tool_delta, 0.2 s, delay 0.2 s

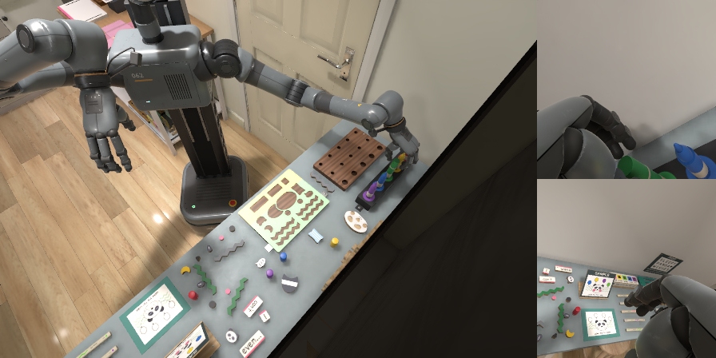R -344 505 409, 0 100 0, 8 0 -100, 96, tips 17 -13 122, 29 106 123, 6 107 125, -18 107 121. L 428 817 572, 2 100 0, -80 2 59, 32, tips 16 -23 123, 26 -71 125, 6 -71 124, -13 -40 64. Base. Camera 967, -2 85 53, 100 3 0

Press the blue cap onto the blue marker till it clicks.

R500500500t500500500 L519506444500500503501t500501500i500500500m500500501r500500502 B500500500
